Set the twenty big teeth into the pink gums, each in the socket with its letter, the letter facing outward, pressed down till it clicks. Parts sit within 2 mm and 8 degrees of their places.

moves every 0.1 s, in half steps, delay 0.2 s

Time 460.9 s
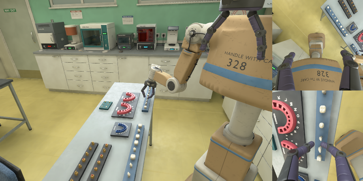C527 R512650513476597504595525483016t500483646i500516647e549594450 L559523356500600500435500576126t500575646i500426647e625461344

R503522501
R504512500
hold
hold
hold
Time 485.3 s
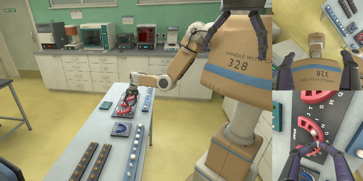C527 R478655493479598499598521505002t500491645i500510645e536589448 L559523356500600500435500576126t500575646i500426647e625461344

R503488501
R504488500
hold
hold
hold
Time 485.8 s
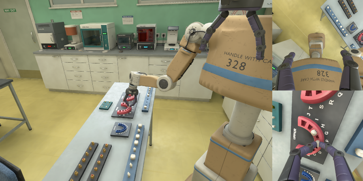C527 R478655493479598499598521505002t500491645i500510646e537590448 L558523356500600500435500576126t500575646i500426647e625461344

hold
R503492501t500513493i500479489
Rt500499500i500499500
R503480501t500498500i500502500
R504466500500498500500t500496500i500503499
R507458506499490498500t500495500i500503499
R512456514498478496500t500496500i500503500
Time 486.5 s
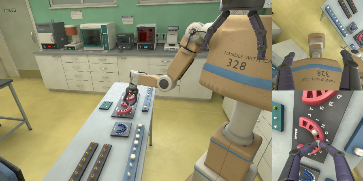C527 R478651493479598499598521506006t500490645i500512646e538590449 L559523356500600500435500576126t500575646i500426647e625460344

R522468527500460494500t500496501i500503501
R531484539502442490500
R540494548504424488500t500498501
R544496553505414487500i500501500
R546496557509412490500t500499500
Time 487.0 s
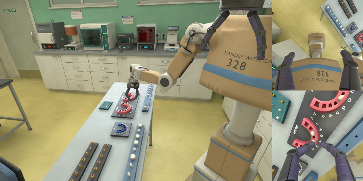C527 R484645501488599494587513547015t500484646i500516647e540589459 L558523356500600500435500576126t500575646i500426647e625461344

R546496559511410491500
R546496557512410493500
R547496556513410495500
R547496556514410498500
R547496556513410501500
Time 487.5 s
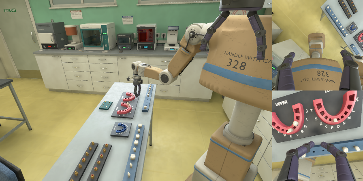C527 R496645517501600500523500597016t500483646i500516647e544588469 L558523356500600500435500576126t500575646i500426647e625461344

R548498558514410503500
R547496556515410505500
R550496557514408507500
R549498555510412509500
R546498552509418511500e509488531
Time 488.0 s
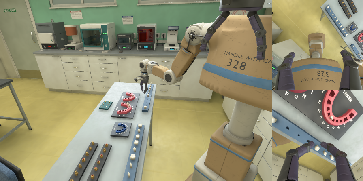C527 R508645533493599511443487581016t500483646i500516647e552590471 L559523356500600500435500576126t500575646i500426647e625461344

R540498548509426511500
R534500540506438508500
R529504533503450507500
R520508522502464506500
R514512514502476504500
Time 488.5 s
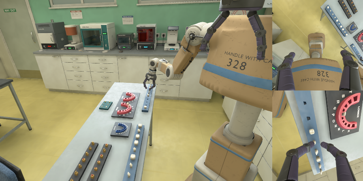C527 R517646545478597507408477531016t500483646i500516647e554585481 L559523356500600500435500576126t500575646i500426647e625461344

R509512507501486502500
R507508506501494502500
R505502502
R504498500500498500500
hold
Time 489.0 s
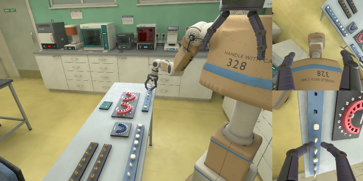C527 R519649547475597505405474518016t500483646i500516647e557583485 L559523356500600500435500576126t500575646i500426647e625461344

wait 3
R501498497
hold
R503496497
R503496497
hold
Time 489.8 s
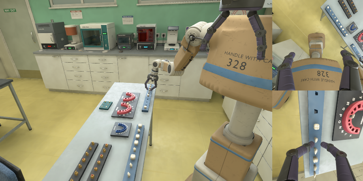C527 R519649547475597505405475518016t500483646i500516647e557583485 L559523356500600500435500576126t500575646i500426647e625461344

hold
R502506499
R500516500501500502500
R501524502
R503524501
R504516498
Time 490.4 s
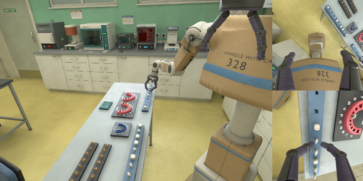C527 R518652547474597505405474518016t500483646i500516647e558583486 L559523356500600500435500576126t500575646i500426647e625461344

R503508497t500504500i500495500
R502502499
R502498499t500504500i500495500
R502496499t500504500i500495500
Rt500504500i500495500
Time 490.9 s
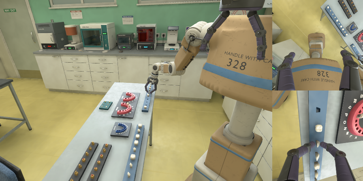C527 R518656547474597505405474518009t500486646i500513647e559582487 L559523356500600500435500576126t500575646i500426647e625461344

Rt500500501i500499500
Rt500509495i500484492
Rt500520489i500470482
R502494499t500527483i500462473
R502482499t500525485i500463475
